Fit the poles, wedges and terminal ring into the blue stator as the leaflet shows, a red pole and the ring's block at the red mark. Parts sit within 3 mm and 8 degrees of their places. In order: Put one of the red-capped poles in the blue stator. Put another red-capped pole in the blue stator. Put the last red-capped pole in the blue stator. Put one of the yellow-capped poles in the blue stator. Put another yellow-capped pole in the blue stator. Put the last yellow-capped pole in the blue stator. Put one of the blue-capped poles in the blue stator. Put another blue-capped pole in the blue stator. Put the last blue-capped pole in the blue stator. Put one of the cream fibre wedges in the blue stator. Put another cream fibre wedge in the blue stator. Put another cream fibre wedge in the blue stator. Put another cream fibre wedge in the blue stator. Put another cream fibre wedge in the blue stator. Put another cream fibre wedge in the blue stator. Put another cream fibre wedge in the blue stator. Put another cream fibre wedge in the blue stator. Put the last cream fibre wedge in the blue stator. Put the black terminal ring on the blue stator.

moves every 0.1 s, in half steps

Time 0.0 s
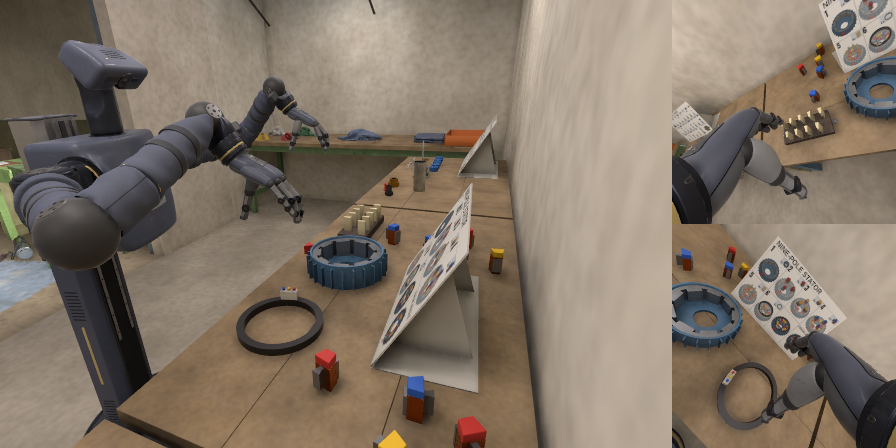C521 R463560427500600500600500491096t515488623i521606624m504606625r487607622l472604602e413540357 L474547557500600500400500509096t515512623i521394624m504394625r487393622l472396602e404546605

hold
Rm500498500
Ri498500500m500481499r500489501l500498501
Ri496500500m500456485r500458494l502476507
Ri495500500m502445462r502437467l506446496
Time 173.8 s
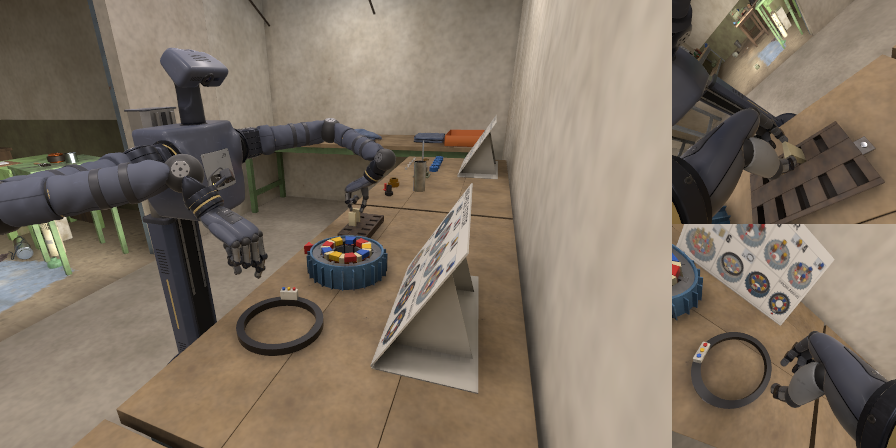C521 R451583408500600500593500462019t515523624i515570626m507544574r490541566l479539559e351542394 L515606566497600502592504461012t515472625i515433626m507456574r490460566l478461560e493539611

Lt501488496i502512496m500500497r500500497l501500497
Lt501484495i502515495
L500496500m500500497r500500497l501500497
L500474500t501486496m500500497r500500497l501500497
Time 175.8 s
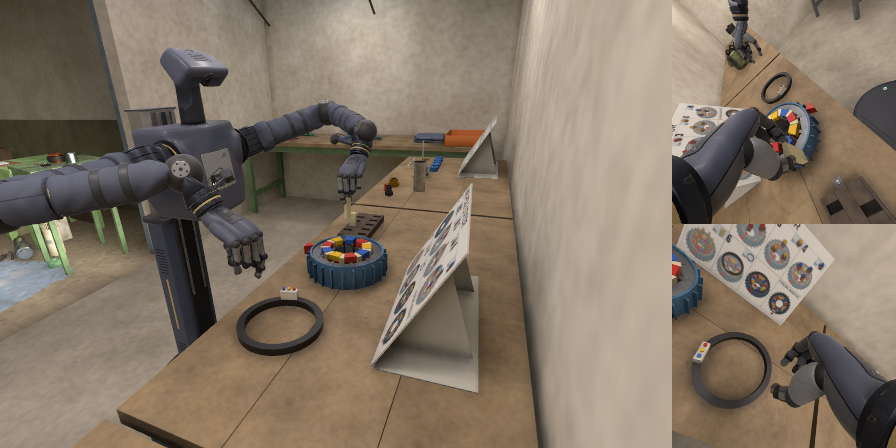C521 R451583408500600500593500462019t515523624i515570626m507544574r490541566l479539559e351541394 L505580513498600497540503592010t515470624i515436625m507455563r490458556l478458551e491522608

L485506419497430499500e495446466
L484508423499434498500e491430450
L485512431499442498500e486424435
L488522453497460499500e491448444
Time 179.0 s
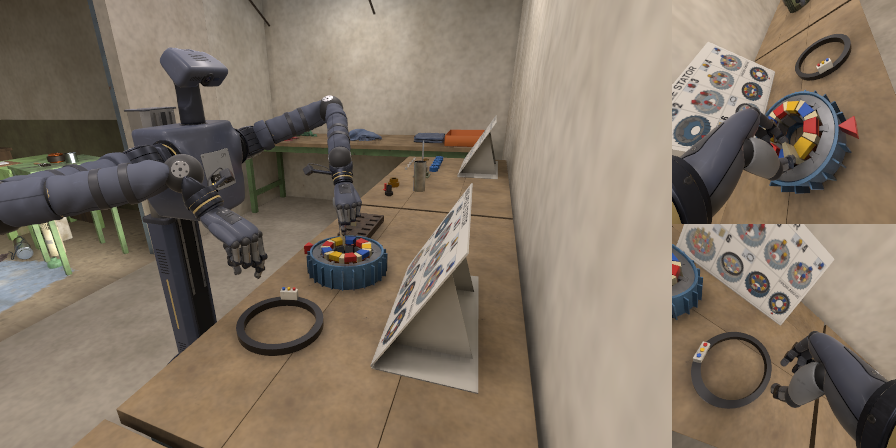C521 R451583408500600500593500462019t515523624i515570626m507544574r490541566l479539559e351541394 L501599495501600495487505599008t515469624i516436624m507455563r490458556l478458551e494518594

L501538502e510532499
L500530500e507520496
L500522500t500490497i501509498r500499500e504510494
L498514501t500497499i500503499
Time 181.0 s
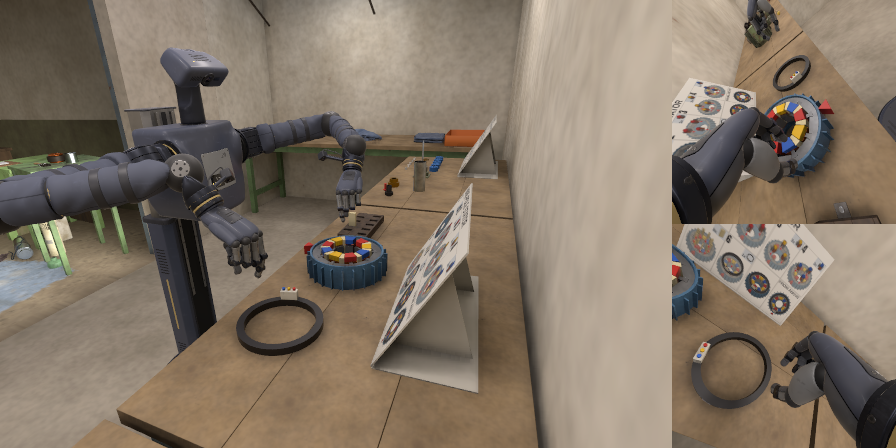C521 R452583408500600500593500462019t515523624i515570626m507544574r490541566l479539559e351541394 L503591506500600496523504597018t515476624i515430626m507456574r490460566l479461560e494532607

L511496570501572502500e498540518
L511498570501574502500e501522502
L511498570500574500500
L513500569502572499500
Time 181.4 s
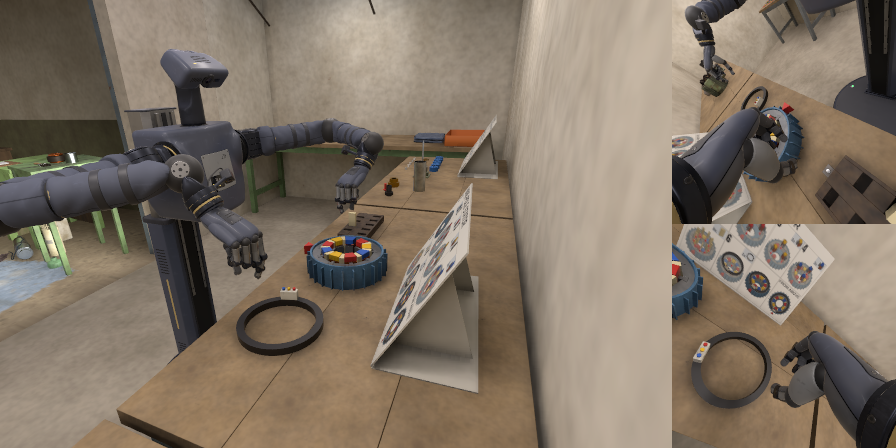C521 R451583408500600500593500462019t515523624i515570626m507544574r490541566l479539559e351542394 L505590521497600495570505571018t515476624i515430626m507456574r490460566l479461560e494539609

L514502571504572501500
L512504572504572501500e508498480
L511506570502572499500e508488480
L513506569504572499500e505486484
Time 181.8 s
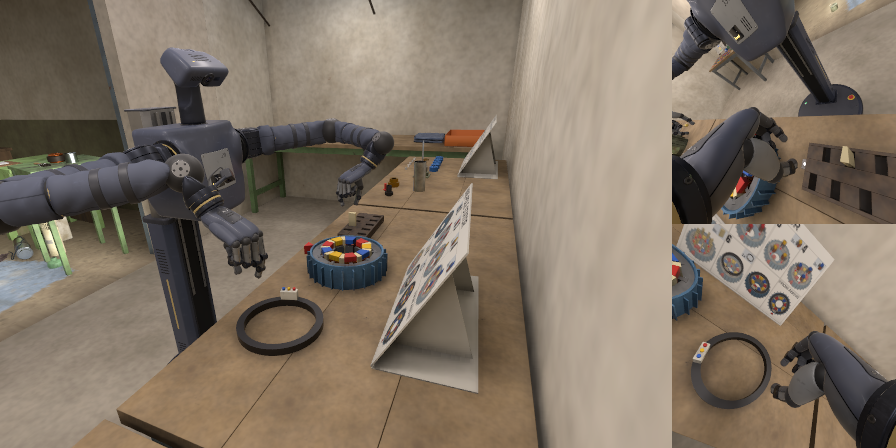C521 R452583408500600500593500463019t515523624i515570626m507544574r490541566l479539559e351541394 L508590538496600497598505518018t515476624i515430626m507456574r490460566l479461560e495539607

L513508569504574499500e506494485
L511514568504572499500e501494496
L510524566504568499500e499482498
L509534552504550499500e499484498
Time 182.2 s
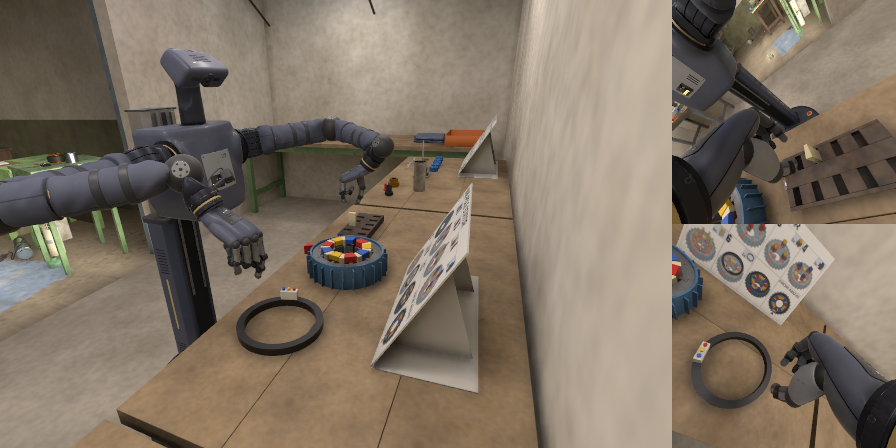C521 R451583408500600500593500462019t515523624i515570626m507544574r490541566l479539559e351542394 L510593551496600500596504473018t515476624i515430626m507456574r490460566l479461560e495537606

L507542527504526499500e501502497
L503538509504510499500e502510495
L501520502502504499500
hold
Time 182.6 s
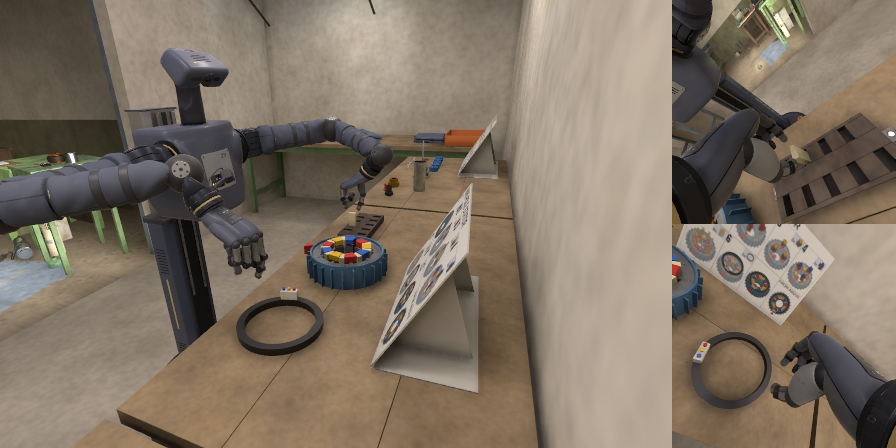C521 R452583408500600500593500462019t515523624i515570626m507544574r490541566l479539559e351542394 L511600555496600502592504461018t515476624i515430626m507456574r490460566l479461560e495537605

hold
L501516502
L501530502t500496500i500505500
L501532502t500495500i500506500
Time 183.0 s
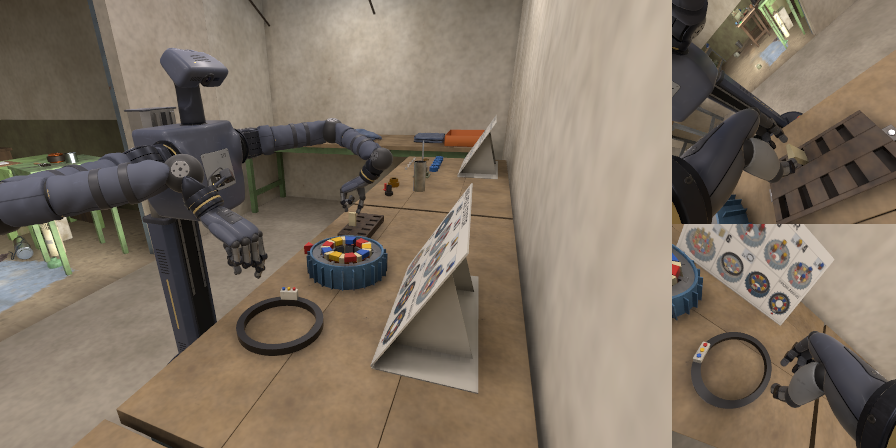C521 R452583408500600500593500462019t515523624i515570626m507544574r490541566l479539559e351542394 L511604555496600502592504461015t515474624i515433626m507456574r490460566l479461560e495539605

L500522500i500506500
L500512500t500498500i500501500
Lt500495499i501507498r500500499l500500499
L500500500t501489497i502512496m500500497r500500497l500500498
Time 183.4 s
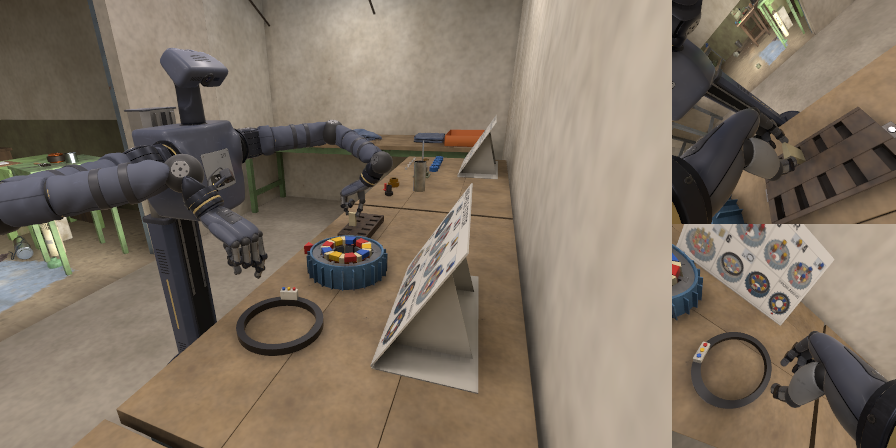C521 R451583408500600500593500462019t515523624i515570626m507544574r490541566l479539559e351542394 L511606555496600502592504461012t515473625i515435626m507456574r490460566l479461560e495540605

Lt501485495i502516495l501500497
L500496500i502514496m500500497r500500497
L500472500t501485496i502514496m500500497r500500497l501499497
L499444498m500500497
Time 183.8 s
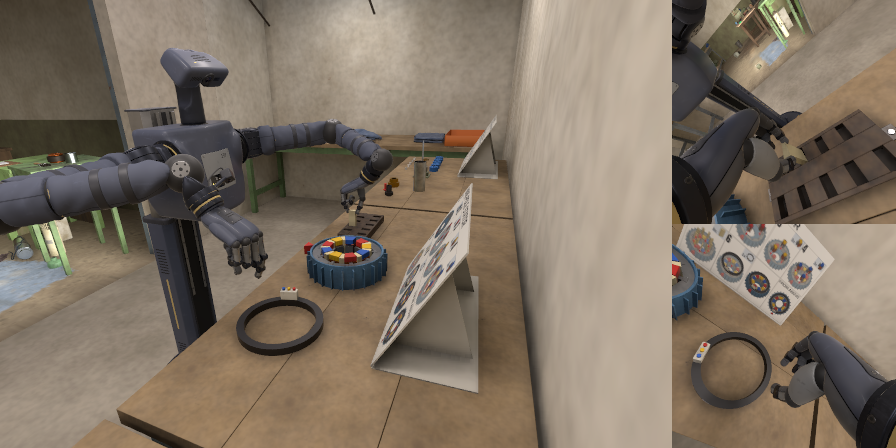C521 R452583408500600500593500462019t515523624i515570626m507544574r490541566l479539559e351542394 L511602555496600502592504461010t515471624i516436625m507456569r490460561l479460556e495539605

L500418494499496498500m500500497r500500497l500500498e494450502
L499404485500490500500m500500497r500499497l500500498e494434494
L499412454500470500500e500450477
L500436420500448500500m500500497r500499498l500499498e508472461
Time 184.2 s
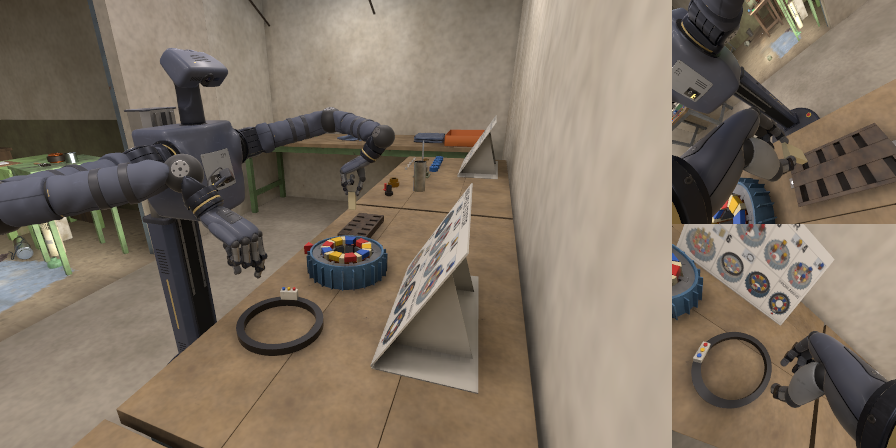C521 R451583408500600500593500462019t515523624i515570626m507544574r490541566l479539559e351542394 L511585550497600501596503471010t515471624i516436625m507456566r490459559l479460553e494529603

L503466398501434502500e512486454
L502486389500428500500e513502458
L501496386500426500500m500499498r500499499l500499499
L501500386498426501500
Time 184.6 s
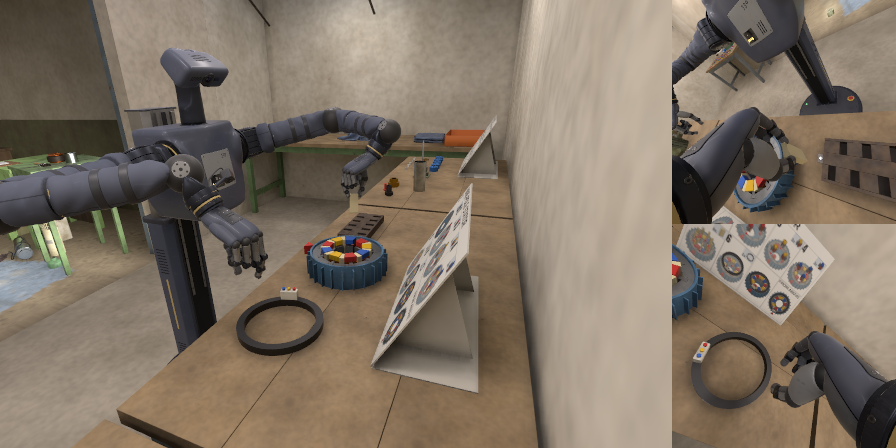C521 R452583408500600500593500462019t515523624i515570626m507544574r490541566l479539559e351542394 L511580524496600500596504529010t515471624i516436625m507456563r490458557l478459552e497528594

L502504387497426499500e506500473
L502508387497426499500t502486496r499499499e504492473
L501510392497430499500e502490474
L501514403497438499500e502494474
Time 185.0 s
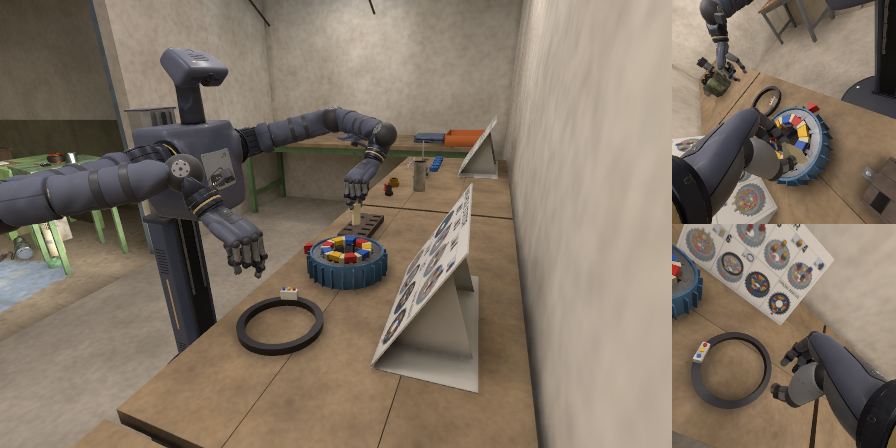C521 R452583408500600500593500462019t515523624i515570626m507544574r490541566l479539559e351541394 L511581500497600498568503573010t516471624i516436625m507455563r490458556l478459551e498526587

L500526432497456499500e501498483
L500534464497476499500
L502526487497490499500
L499512498
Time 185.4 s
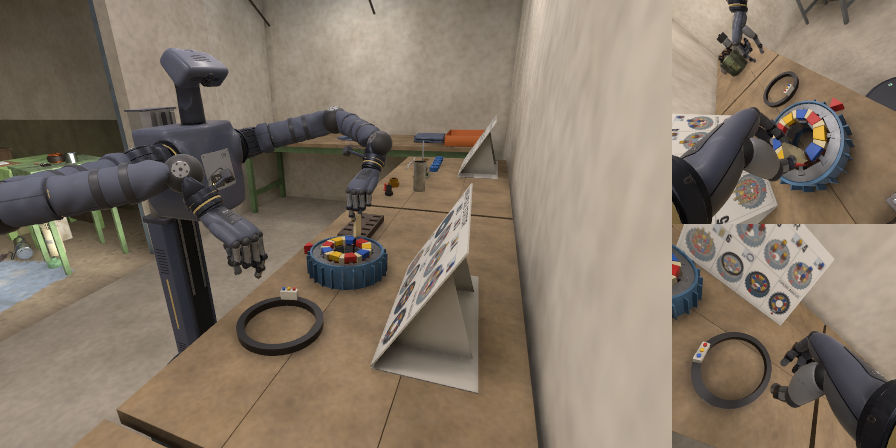C521 R452583408500600500593500462019t515523624i515570626m507544574r490541566l479539559e351542394 L512586493497600497555504583010t516471624i516436625m507455563r490458556l478459551e498527583

hold
hold
hold
L501502502501500497500
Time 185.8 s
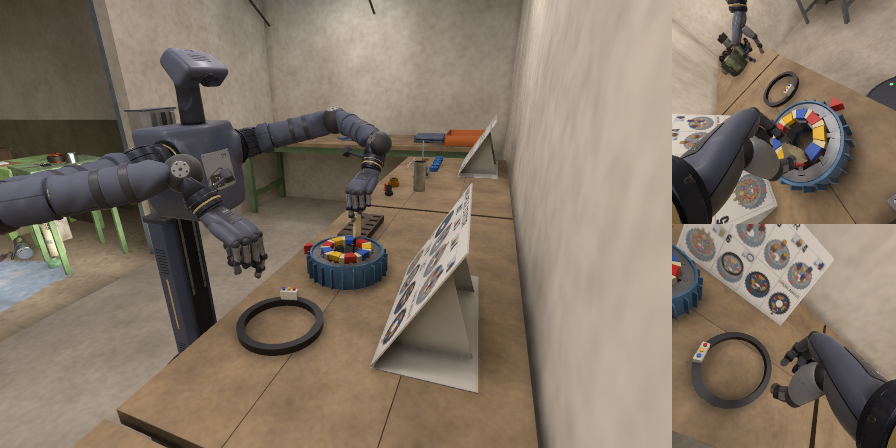C521 R451583408500600500593500462019t515523624i515570626m507544574r490541566l479539559e351542394 L511587493498600497555504583010t516471624i516436625m507455563r490458556l478459551e498527584

L499504503503500497500
L499508503
L500510500
L500512500
